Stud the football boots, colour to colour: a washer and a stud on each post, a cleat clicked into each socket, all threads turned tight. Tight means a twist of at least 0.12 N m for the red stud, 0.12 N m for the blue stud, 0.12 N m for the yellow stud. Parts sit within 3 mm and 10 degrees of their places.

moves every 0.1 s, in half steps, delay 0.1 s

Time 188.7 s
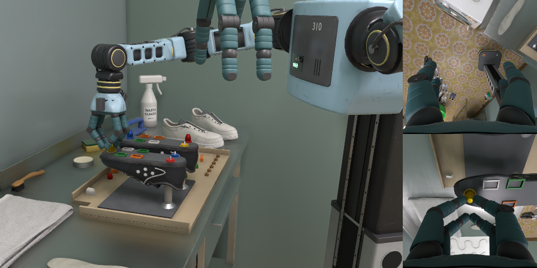C517 R440584504496600492590500457009t518488630i519513631m481506629r481492629e494525565 L508513372500600500477500597112t519566631i519434631m481434631r481566631e584467377

R487504516500636500500
R489502520500636500500
R493502522498636501500
R496502522498636501500
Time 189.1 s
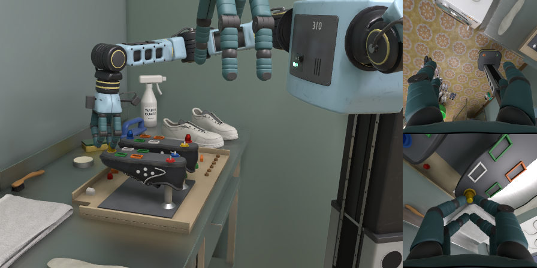C517 R438584507492600497534500406009t518488630i519513631m481506629r481492629e494525565 L508514372500600500477500597112t519566631i519434631m481434631r481566631e584467377

R501502523500636500500
R506504523500634500500e499504496
R510504522500634500500
R512502521500636500500
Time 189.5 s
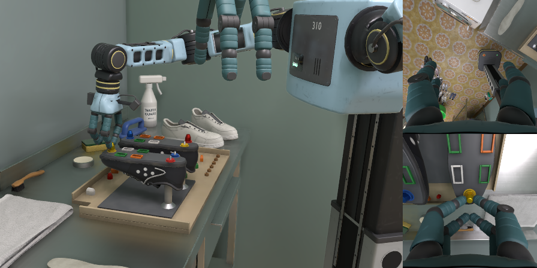C517 R438584510492600503459500409009t518488630i519512631m481506629r481492629e495526565 L508514372500600500477500597112t519566631i519434631m481434631r481566631e584467377

R515502519500636500500
R517502515500636500500
R520502511500636500500e500510493
R522504507500636500500e500508493
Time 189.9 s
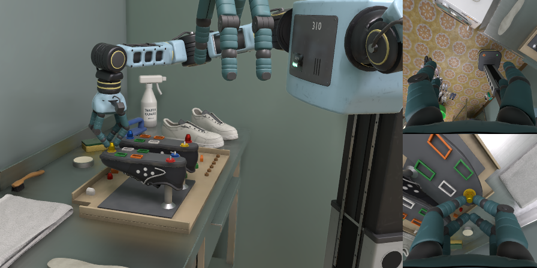C517 R440584512497600507407500464009t518487630i519512631m481506629r481492629e495528564 L508513372500600500477500597112t519566631i519434631m481434631r481566631e584467377

R522502504500636500500
R522502500502634499500
R521502495502634499500
R520502491500634500500
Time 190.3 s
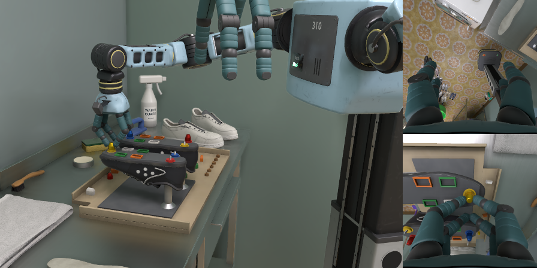C517 R444584512503600508408500539008t518487630i519512631m481506629r481492629e495530564 L508513372500600500477500597112t519566631i519434631m481434631r481566631e584467377

R518502490500636500500
R515504487500636500500e503514493
R512502485499636498500e502512492
R508502483499636498500e502512492
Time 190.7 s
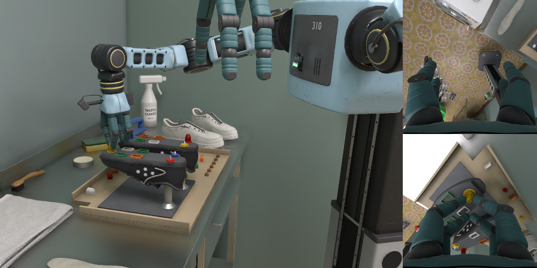C517 R446584510507600503462500592008t518487630i519512631m481506629r481492629e496532563 L508513372500600500477500597112t519566631i519434631m481434631r481566631e584467377

R505502482499636498500
R500502483500628500500
R499502488500592500500
hold
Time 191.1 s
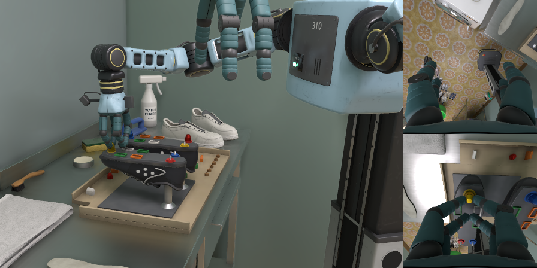C517 R446584507507600497531500595008t518487630i519512631m481506629r481492629e497535562 L508513372500600500477500597112t519566631i519434631m481434631r481566631e584467377

R501502497499520498500
hold
hold
hold
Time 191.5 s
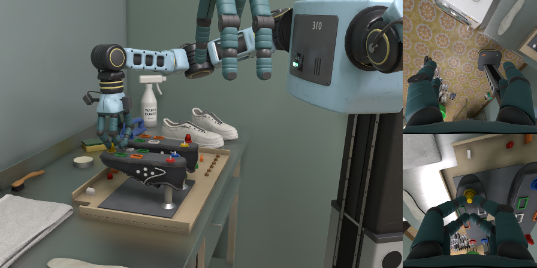C517 R446584507508600496540500592008t518487630i519512631m481506629r481492629e497535562 L508513373500600500477500597112t519566631i519434631m481434631r481566631e584467377

Rt500502500i500496499m500499500r500501500
R503500501500492500500t500499500i500499500m500499500r500499500
R503498508500454500500t500498500i500502500m500502500r500498500
R505500514500412500500t500496500i500504500m500504500r500496500
R503500519500380500500t500496500m500504500r500496500
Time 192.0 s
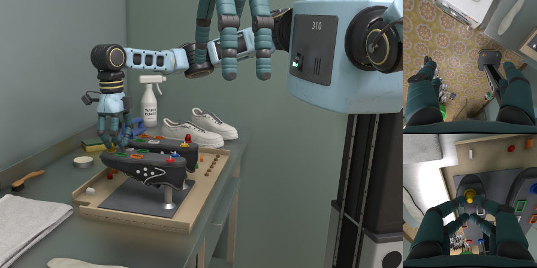C517 R446584507508600498519500598013t518485631i519515631m481508629r481490629e497534562 L508513372500600500477500597112t519566631i519434631m481434631r481566631e584467377

R500500522500366500500t500498500m500503500e493480504
R497498521500360500500e493478504
R495498521500360500500i500501500m500505501r500496501e493478504
R491498518500360500500t501499500m500506501r500496501e494482502
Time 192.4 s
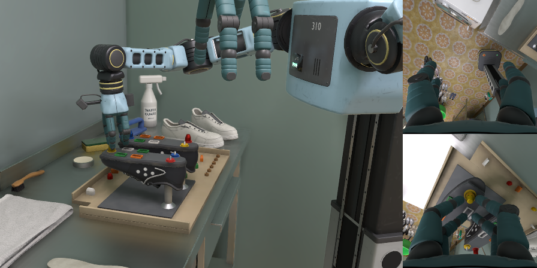C517 R446584510507600505444500583018t518483631i519517631m481511629r481487629e496531563 L508513372500600500477500597112t519566631i519434631m481434631r481566631e584467377

R487498516500360500500m500506502r500496502e494480502
R483498511500360500500r500497501
R481498508500360500500
R483500504501360502500
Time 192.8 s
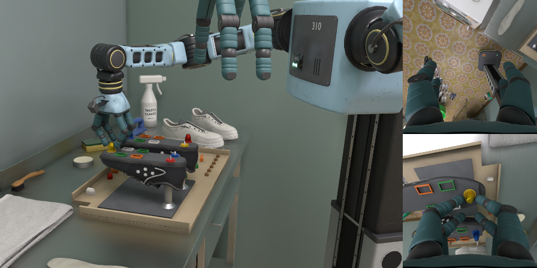C517 R443584513502600508401500517019t519482631i519518631m481517631r481483631e495528564 L508513372500600500477500597112t519566631i519434631m481434631r481566631e584467377

R483498500501368502500m500501500r500499500
R488500501500404500500
R496498501500448500500
hold
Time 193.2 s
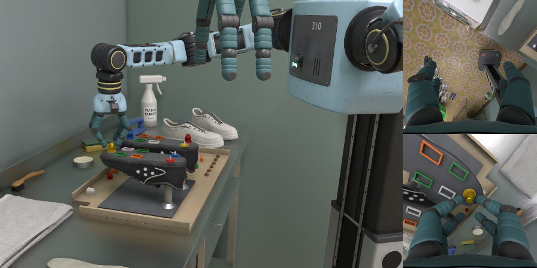C517 R440584512496600508409500458019t519482631i519518631m481518631r481482631e495527564 L508513372500600500477500597112t519566631i519434631m481434631r481566631e584467377

hold
R501500502
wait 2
R504500502t500504500i500494499m500495500r500505500
R506500501
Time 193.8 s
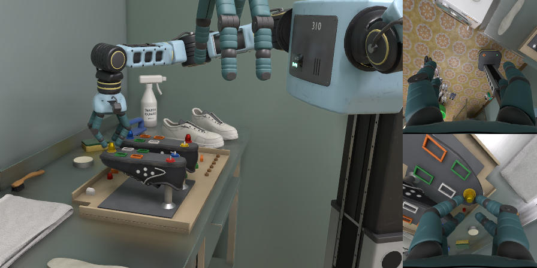C517 R440584512496600508410500456017t519483631i519517631m481517631r481483631e495527564 L508513372500600500477500597112t519566631i519434631m481434631r481566631e584467377

Rt500504500i500495500
Rt499500500i500499500m500499500r500501500
R504502502t500504498i500491496m500493497r500507497
R504504502500506500500t500505498i500490496m500492497r500508497
R509504503500544500500
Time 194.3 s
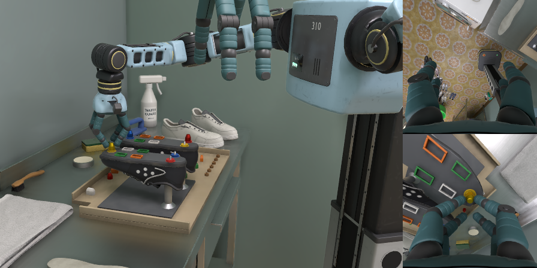C517 R440584512496600508410500456011t518487630i519514631m481511630r481489630e495528564 L508513372500600500477500597112t519566631i519434631m481434631r481566631e584467377

R516502506500588500500e501506494
R522502504499620498500e500508493
R524502500499634498500e500510493
R524502496500640500500
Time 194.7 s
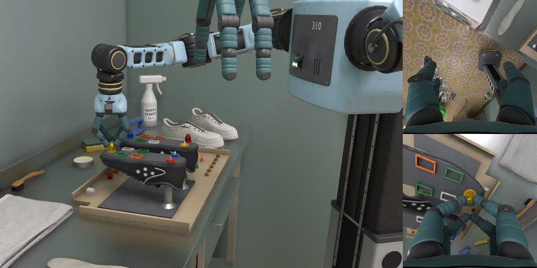C517 R442584513500600508400500503009t518487630i519513630m481507629r481493629e495529564 L508513372500600500477500597112t519566631i519434631m481434631r481566631e584467377

R522502493500642500500
R521502488500642500500
R517502486499642498500
R515502483499640498500e502516489
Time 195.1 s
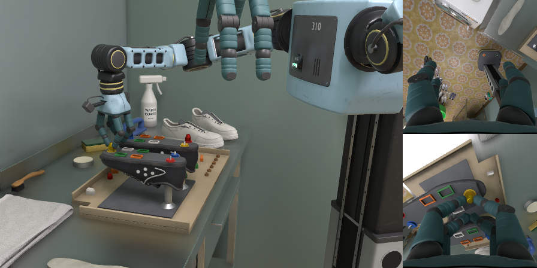C517 R446584511506600505433500575009t518487630i519513630m481507629r481493629e496532563 L508513372500600500477500597112t519566631i519434631m481434631r481566631e584467377

R509502482501640497500e502512489
R505502479501642497500
R502502482499634498500
R503502486500596500500
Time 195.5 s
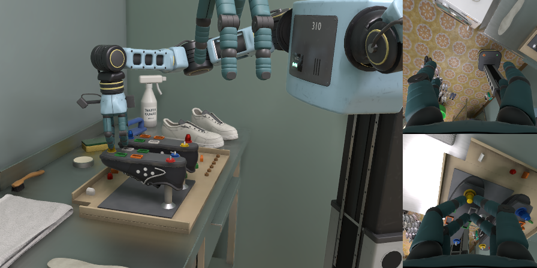C517 R447584508509600499508500600009t518487630i519513630m481507629r481493629e497534562 L508513372500600500477500597112t519566631i519434631m481434631r481566631e584467377

R502502492500554500500
hold
hold
hold
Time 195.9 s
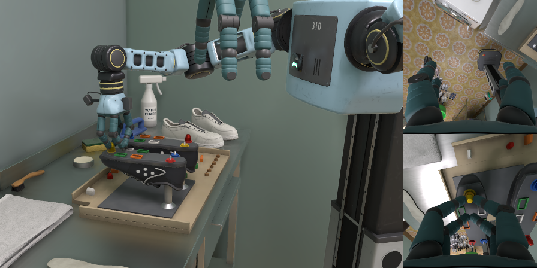C517 R446584506508600497539500592009t518487630i519513630m481507629r481493629e497535562 L508513373500600500477500597112t519566631i519434631m481434631r481566631e584467377

hold
Rt500502500i500496499m500499500r500501500
R503500501t500499500i500499500m500499500r500499500
Rt500498500i500502500m500502500r500498500
R501500502499492498500t500496500i500504500m500504500r500496500
R502500506500458500500m500504500
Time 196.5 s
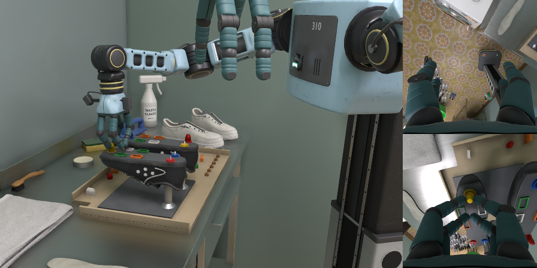C517 R446584506508600497539500592014t518485630i519515631m481509629r481491629e497535562 L508513372500600500477500597112t519566631i519434631m481434631r481566631e584467377

R503500512500420500500
R505498518500390500500t500501500
R502498521500378500500t500501500e493478504
R499500520500374500500m500503500r500497500
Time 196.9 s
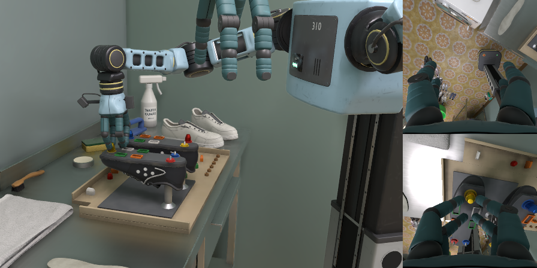C517 R447584509509600501486500599017t518484630i519517631m481511629r481489629e496533562 L508513372500600500477500597112t519566631i519434631m481434631r481566631e584467377

R494498519500374500500t500498500i500501500m500505501r500495501
R492500517500374500500t500498501m500506502r500494502
R490498517500374500500t500498501m500505502r500495502
R487500513500372500500
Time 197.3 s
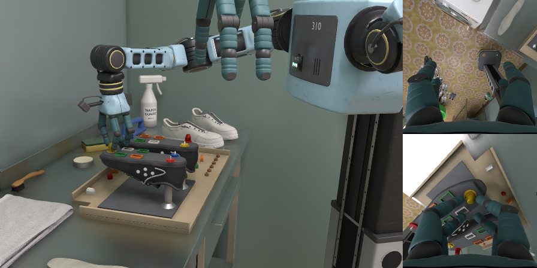C517 R445584511506600507424500565020t518482631i519518631m481517630r481483630e496531563 L508513372500600500477500597112t519566631i519434631m481434631r481566631e584467377

R486498512500372500500t500499500
R486500507500374500500e497484502
R483502504500374500500m500501500r500499500e497484502
R484506498500374500500e496484501
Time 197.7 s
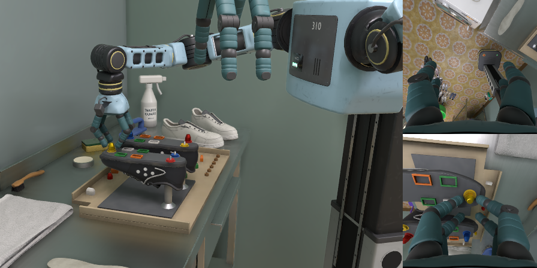C517 R442585513500600509400500497021t518481631i519518631m481518631r481482631e495528564 L508513372500600500477500597112t519566631i519434631m481434631r481566631e584467377

R486506497500380500500e497492499
R491504497500414500500
R494500499500452500500
hold
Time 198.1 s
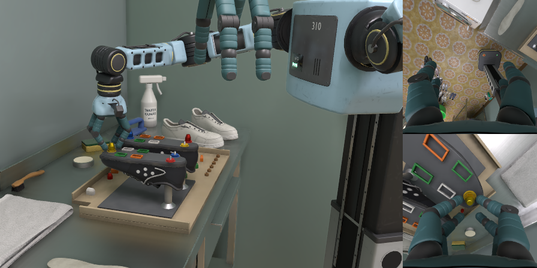C517 R440586512496600507416500445021t518481631i519518631m481519631r481481631e495527564 L508513372500600500477500597112t519566631i519434631m481434631r481566631e584467377

hold
hold
hold
R504500502t500505500i500496500m500495500r500505500
R505500504498502501500
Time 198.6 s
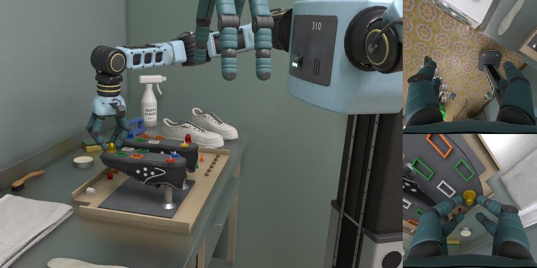C517 R440585512495600507418500443019t518482631i519518631m481518631r481482631e495527564 L508513372500600500477500597112t519566631i519434631m481434631r481566631e584467377

R505500504t500505500i500496500
Rt500499500i500498500m500495500r500505500
Rt500506498i500490497m500491497r500509497
Rt500518491i500472485m500474486r500526486
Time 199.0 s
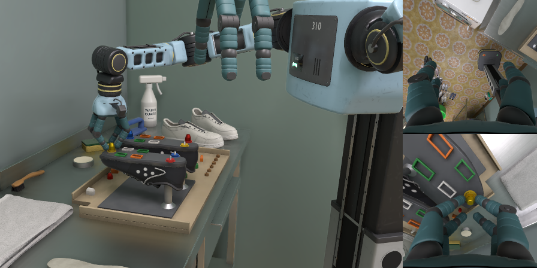C517 R440586512495600507417500444014t518485631i519516631m481511630r481489630e495527565 L508513372500600500477500597112t519566631i519434631m481434631r481566631e584467377

Rt500529483i500459471m500463472r500537472
Rt500529482i500458468m500467473r500533473
hold
R504498502500504500500t500528483
R507498503500528500500i500458468
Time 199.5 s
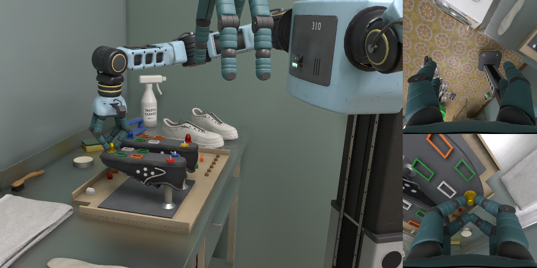C517 R440586512495600507417500444010t518488629i519514631m481505627r481495627e495528565 L508513372500600500477500597112t519566631i519434631m481434631r481566631e584467377

R511498505500554500500
R513498505500574500500
R515498504500580500500
R515498504500584500500
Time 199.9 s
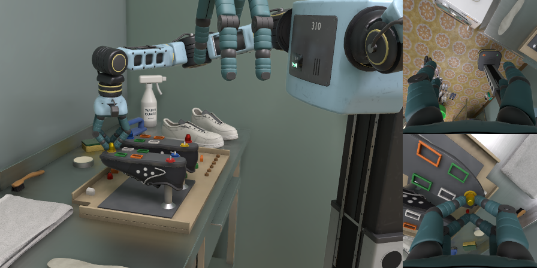C517 R441586513497600508403499477010t518488630i519514631m481505627r481495627e495529564 L508513372500600500477500597112t519566631i519434631m481434631r481566631e584467377

R516498502499584498500e500506493
R516498502499584498500e498502494
R516498499499584498500
R515498497500584500500
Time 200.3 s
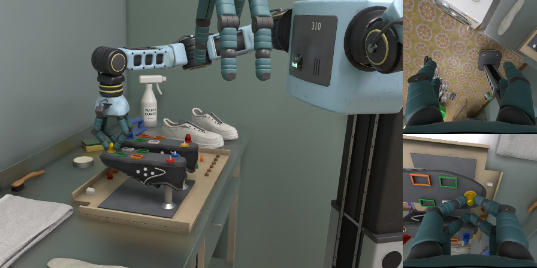C517 R444586512502600508403500525010t518488630i519514631m481505627r481495627e495530564 L508514372500600500477500597112t519566631i519434631m481434631r481566631e584467377

R515498497500580500500
R512498499500558500500
hold
R506498501
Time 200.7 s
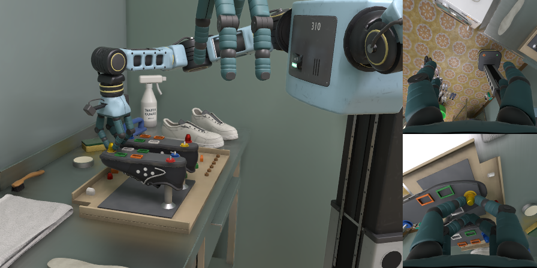C517 R445586512505600507418500558010t517488630i519514631m481505627r481495627e496531564 L508514372500600500477500597112t519566631i519434631m481434631r481566631e585467377

hold
hold
hold
R508498502500522500500
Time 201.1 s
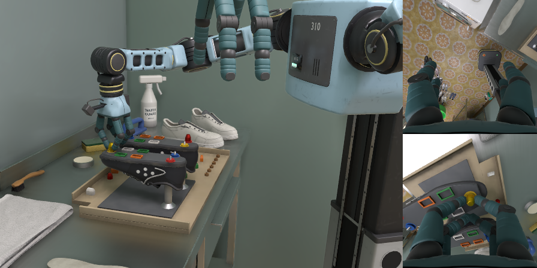C517 R445586511505600507419500559010t518488629i519514631m481505627r481495627e496531564 L508514372500600500477500597112t519566631i519434631m481434631r481566631e585467377

R510498500500544500500
R513498498500562500500
R512498497499564498500
R511498498499548498500
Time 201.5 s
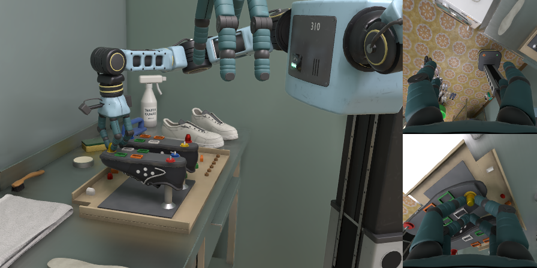C517 R446586511507600505440500580010t517488629i519514631m481505627r481495627e496532563 L508514372500600500477500597112t519566631i519434631m481434631r481566631e585467377

hold
R506498501500510500500t502527484i499458468
hold
hold
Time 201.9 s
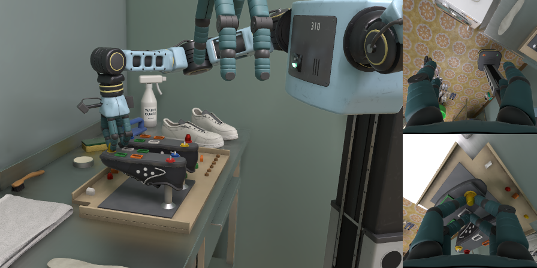C517 R446586510507600504449500586010t518488630i519514631m481505627r481495627e496533563 L508514372500600500477500597112t519566631i519434631m481434631r481566631e585467377

hold
Rt501515493i499475487m500482489r500518489
Rt499500500i500501500m500501500r500501500
Rt500498500i500502500m500502500r500498500
R504498502500504500500t500496500i500503500m500503500r500496500
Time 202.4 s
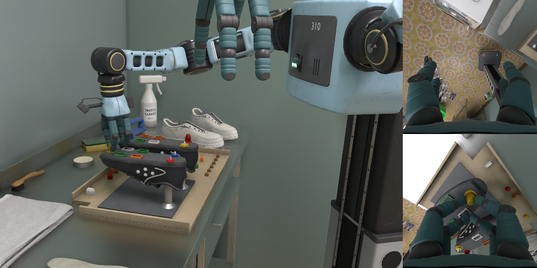C517 R446586510507600504449500586013t517487630i519516631m481507628r481494628e496533563 L508513372500600500477500597112t519566631i519434631m481434631r481566631e585467377

R503500498500526500500
R504500495500546500500e499500496
R504500495500542500500t500501500m500501500
R503498498500526500500t500501500
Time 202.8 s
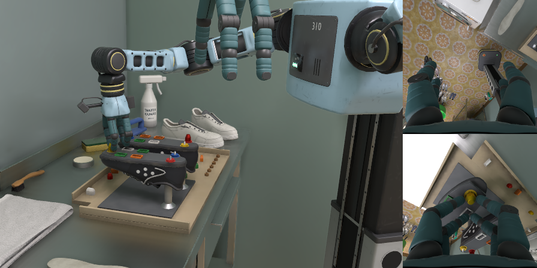C517 R447586510508600503463500593018t518484630i519518631m481509628r481491628e496533563 L508513372500600500477500597112t519566631i519434631m481434631r481566631e584467377

hold
hold
hold
R502500503
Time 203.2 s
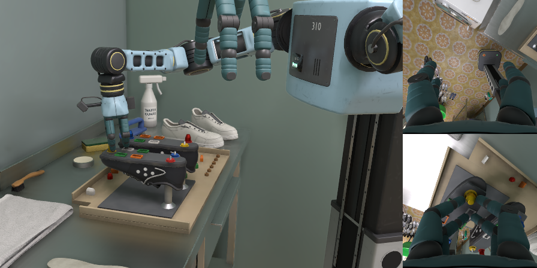C517 R447586509508600503470500595017t518485630i519518631m481509628r481491628e496533563 L508513372500600500477500597112t519566631i519434631m481434631r481566631e584467377

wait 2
R502500503t500499501m500505502r500495502
Rt501498501m500507502r500493502
Rt501497501m500508502r500492502
hold
Ri500501500m500504501r500496501
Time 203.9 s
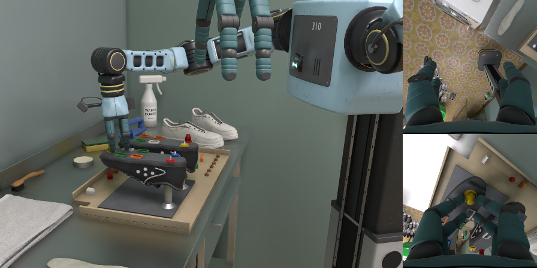C517 R447586509508600503470500595020t518482631i519518631m481516630r481484630e496533563 L508513372500600500477500597112t519566631i519434631m481434631r481566631e584467377

Rr500498501
hold
R501498502t500505500i500495500m500497501r500503501
Ri500495500r500504500
R500498500t500505500m500496500r500505500
